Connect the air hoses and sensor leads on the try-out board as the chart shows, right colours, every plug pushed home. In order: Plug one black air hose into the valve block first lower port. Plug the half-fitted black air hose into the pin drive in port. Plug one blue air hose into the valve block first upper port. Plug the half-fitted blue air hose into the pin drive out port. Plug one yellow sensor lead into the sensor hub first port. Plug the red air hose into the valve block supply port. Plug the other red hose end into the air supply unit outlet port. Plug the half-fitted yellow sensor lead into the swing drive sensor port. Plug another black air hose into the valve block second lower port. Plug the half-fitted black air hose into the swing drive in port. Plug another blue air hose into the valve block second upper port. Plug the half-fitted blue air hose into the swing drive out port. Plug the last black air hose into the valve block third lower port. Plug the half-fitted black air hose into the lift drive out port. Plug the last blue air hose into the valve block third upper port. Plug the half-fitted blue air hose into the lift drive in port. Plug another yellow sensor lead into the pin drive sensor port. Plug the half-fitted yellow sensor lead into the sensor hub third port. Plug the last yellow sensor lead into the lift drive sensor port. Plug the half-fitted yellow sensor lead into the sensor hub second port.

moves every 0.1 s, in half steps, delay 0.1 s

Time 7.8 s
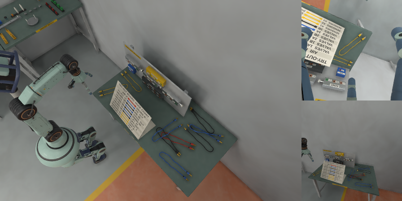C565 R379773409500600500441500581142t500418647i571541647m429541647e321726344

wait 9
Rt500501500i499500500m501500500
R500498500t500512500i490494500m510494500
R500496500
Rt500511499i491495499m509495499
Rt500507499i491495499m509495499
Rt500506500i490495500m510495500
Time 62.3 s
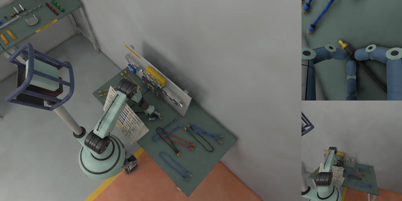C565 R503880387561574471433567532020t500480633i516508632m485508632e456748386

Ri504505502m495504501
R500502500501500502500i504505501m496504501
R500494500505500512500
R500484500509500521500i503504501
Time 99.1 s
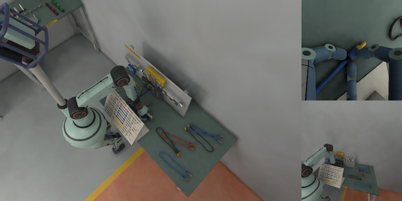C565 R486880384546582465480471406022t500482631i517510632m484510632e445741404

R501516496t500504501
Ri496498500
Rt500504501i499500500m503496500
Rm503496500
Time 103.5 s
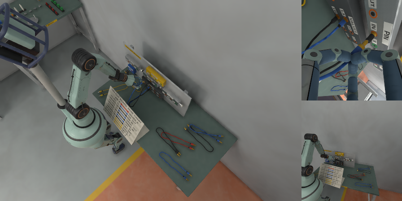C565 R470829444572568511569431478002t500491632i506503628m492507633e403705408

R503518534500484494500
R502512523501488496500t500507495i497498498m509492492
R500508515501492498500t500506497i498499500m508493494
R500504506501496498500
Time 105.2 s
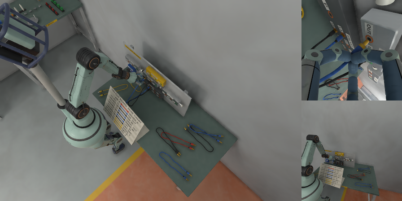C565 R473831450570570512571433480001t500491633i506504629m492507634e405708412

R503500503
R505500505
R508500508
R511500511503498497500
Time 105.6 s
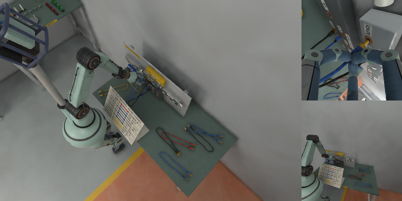C565 R474831450570570511571432480001t500491633i506504629m492507634e406709413

R513498512507494491500
R518498517511490489500t500508495i496497498m510491492
R521500520511490489500t500509494i495497497m511491491
R521498520508494492500i495497496m513491490
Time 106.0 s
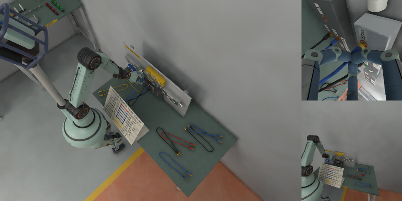C565 R476831453573566518568430479001t500491633i505503629m492507634e408710414

R523498521i495497496m513491490
hold
hold
hold
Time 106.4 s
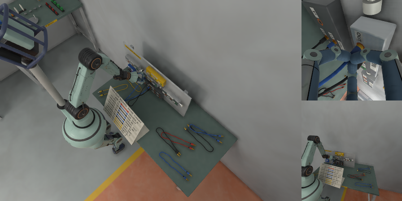C565 R476831454574564520567429479001t500490633i505503629m491506633e408711414

hold
hold
R508500508
R501500502
R498500499
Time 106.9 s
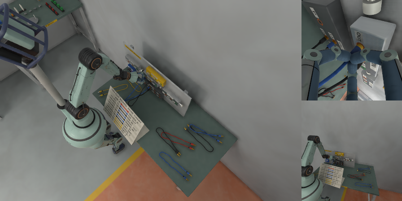C565 R476830454574563521567429479001t500490633i505503629m492506634e408710414

R499500498
Rt500505495i499499498m508494492
Rt500496498i506503501m498499496
Rt500490499i511506503m492503498
Rt500490500i511506503m491503499
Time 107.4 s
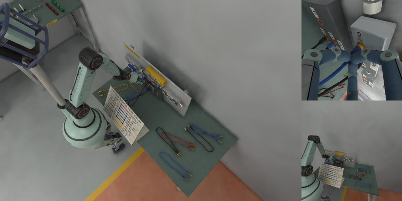C565 R476831453575563521567428479007t500487632i509505630m490507631e408710414

Rt500492501i508505503m492503501
Rt500497500m496502501
Rm499501501
R498500499t500501500
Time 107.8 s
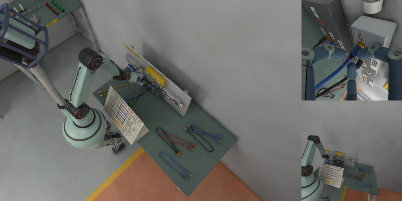C565 R476830453575563521567428479024t500480632i517510633m483510632e408710414

R494496498
R490490499
R484480500
R479474500
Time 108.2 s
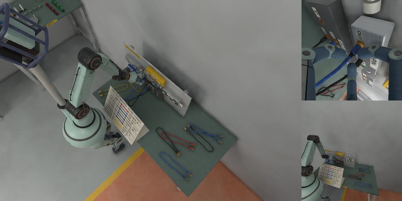C565 R474828453575563521567428479023t500481633i517510633m483510633e406708412

R476472497
R474474495
R484484498
hold
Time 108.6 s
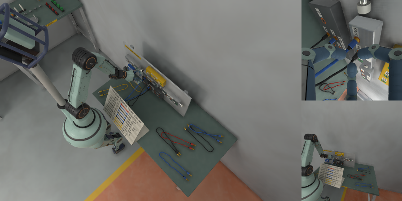C565 R469823452575563521566428479023t500481633i517510633m483510633e401704409

hold
hold
R492498508490488499500
R480496519480476499500
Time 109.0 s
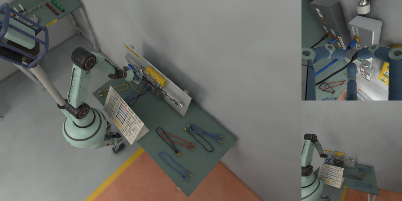C565 R469823453574564522567428483023t500481633i517510633m483510633e400704409

R469502531471464498500
R460516541466456503500
R456536546466456511500
R453552549469458521500
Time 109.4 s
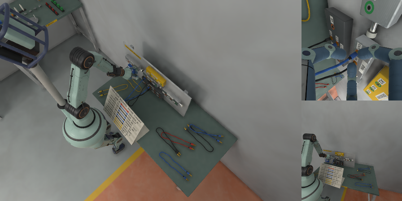C565 R460827462565571526568430521023t500481633i517510633m483510633e399704411

R454562545477466529500
R453568541484472535500
R453572541491476539500
R455572544497478541500
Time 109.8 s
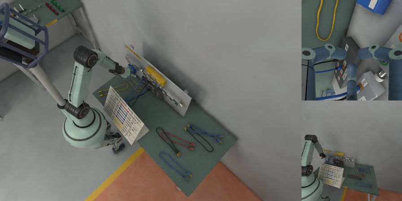C565 R449842471540588527575452545023t500481633i517510633m483510633e403710418

R460560539501482534500
R467546530503486526500
R470538527504486522500
R468544533508482523500
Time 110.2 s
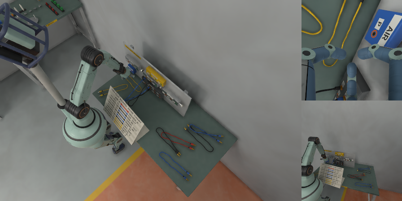C565 R440854478517593531577468554023t500481633i517510633m483510633e408718424

R461558543513478527500
R458564548520476526500
R458560547523476523500
R464550540524478519500
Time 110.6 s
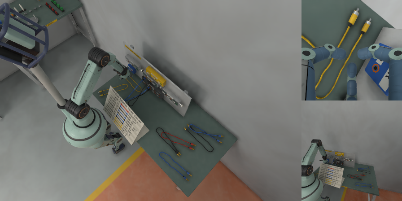C565 R430867488494590543573475564023t500481633i517510633m483510633e415730432

R470542535521482514500
R477532525518486509500
R483522516513490506500
R491514510509494505500
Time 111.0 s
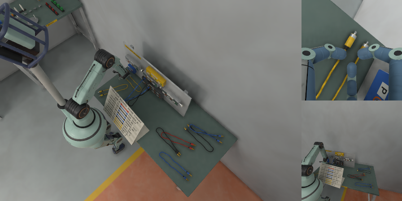C565 R424874494481583552567472568023t500481633i517510633m483510633e419740436

hold
hold
R500500500
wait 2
R495504505500504500500
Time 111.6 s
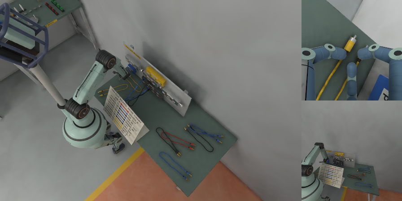C565 R424875495480582554567471569023t500481633i517510633m483510633e420741436

R489508509498506499500
R492514506498504499500
R497516503
R500516500
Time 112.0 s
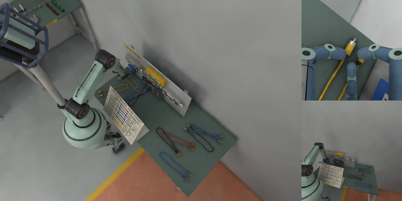C565 R422878496482582554569472567023t500481633i517510633m483510633e419743438

R500514500
R500508500
R500504500500494500500
R498502499500478500500
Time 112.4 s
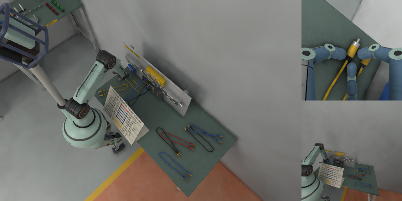C565 R422880496481582553567472568023t500481633i517510633m483510633e419745439

R498502499500464500500
R500500500500458500500
R501500498500460500500
R499502498500474500500
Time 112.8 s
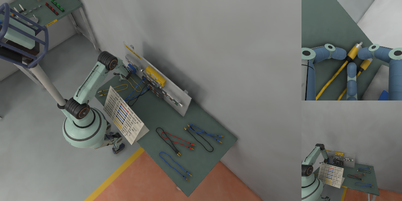C565 R422880496466582546545471584023t500481633i517510633m483510633e422748438

hold
Rt500499500
hold
hold
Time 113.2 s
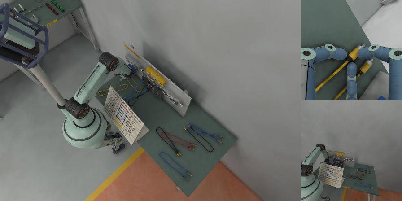C565 R421880496464582544542471586023t500481632i517510633m483510633e422749438

R501508502500502500500
R503512503t500504501i495497500m504497500
R503514503m504497500
Rt500504501
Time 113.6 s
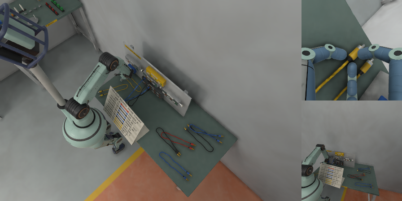C565 R421880495465582544543472586020t500482632i515509633m485510633e422749438

R503512505t500505501m504496500
Rt500504500i499499499m504497500
Rt500504500m504497500
Rt500505500m499500500
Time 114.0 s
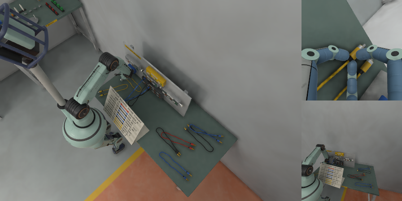C565 R422880496465582544543472586012t500488633i515509633m490507633e423749438

Ri499500500
Rt500505500i499500500
Rt500501499i497498499m502497499
Rt500502498i494496497m505495497
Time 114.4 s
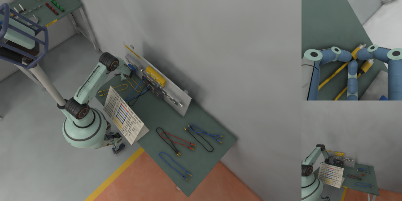C565 R422881496465582545542471586010t500491633i515510633m490508632e423749438

hold
Rt500503498
R499502502
R499494502
R497484503
R498476501m505496497
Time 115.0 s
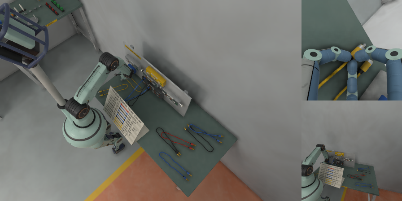C565 R422879496465582545543471586006t500490633i511506630m491507633e422748438

R500472500t500504498
R500472500
R500482500
Ri498499499m505495496
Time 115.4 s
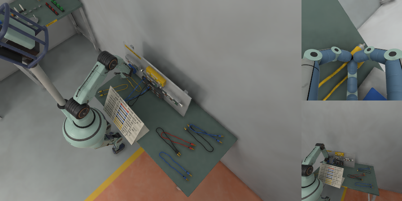C565 R422874496465582545543471586005t500491633i510506630m491507633e421744436

hold
hold
R504480493499506504500t500506496i497498498m508494494
R508456486498512506500t500505497i498499500m507495495
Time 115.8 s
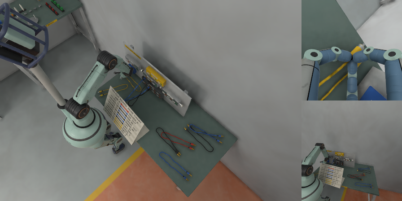C565 R422873496465582545543472586004t500491633i509505629m491507633e421742435

R513432477500514508500t500504497i500500501m506495496
R514416473499516510500
R517406469500516508500t500505497i500499500m506494495
R519404468500514506500t500506496i499499499m507493494
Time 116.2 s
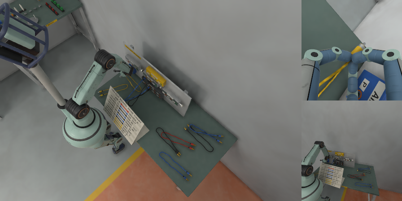C565 R425857491465580549554475580003t500491633i507505629m492507633e419728426

R519400468503510503500t500507496i498498499m508493494
R521400468506506502500t500507495i496498498m509492492
R521400470506506500500t500508494i496497497m510491491
R523400471505506497500t500509494i495497497m512490491
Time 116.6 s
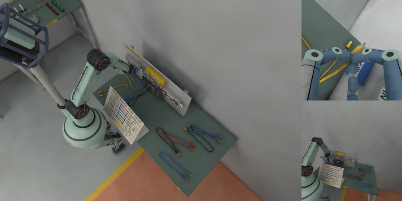C565 R430835484468578554561473575002t500492633i507504629m492508633e413713413

R520400472505504497500m512490490
R518400474505504497500
R515400475505506497500
R512398478503508497500
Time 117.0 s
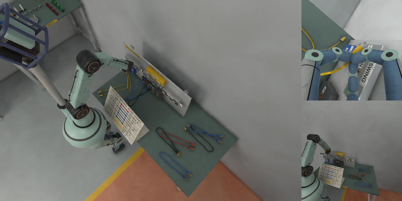C565 R434813478473576559563468571001t500492633i506504629m493508634e403701400

R509398482501508498500
R506396485501510498500
R504394487500512500500
R501394488500514500500
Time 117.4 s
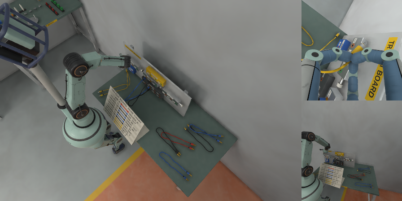C565 R436790475479576562568466565001t500492633i506504629m493508634e391694388

R501396490500516500500
R501396490500516500500m510491491
R499396489500516500500t500507496i498498499m508492493
R499394489500518500500
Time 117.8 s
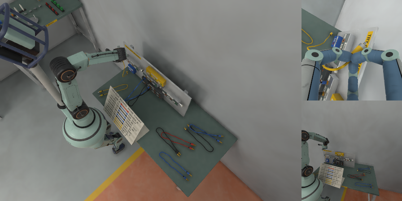C565 R437764472487576564576466555001t500492633i506504629m493508634e380690379

R499392489500518500500t500507495
R499396489500518500500i497498498m509492492
R501396490502520501500
R503394488502522501500
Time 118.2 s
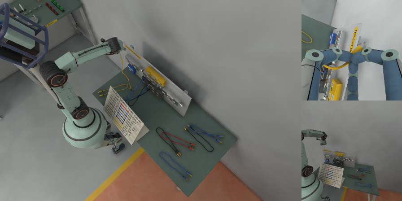C565 R437740470497575566583466543001t500492633i506504629m493508634e371689372

R505396483502524501500
R510398478504528501500
R523402469503532503500
R536414460501534502500t500508495m509491492
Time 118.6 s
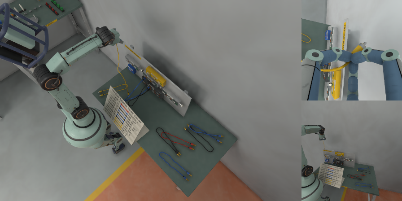C565 R440718465510574566591466525001t500492633i506504629m493508634e367689369

R554432448499538502500t500509494i496497497m510491491
R567450438498540501500t500509493i495497496m511490490
R574468433496538501500t500510493i494496496m512490489
R577480432496536501500
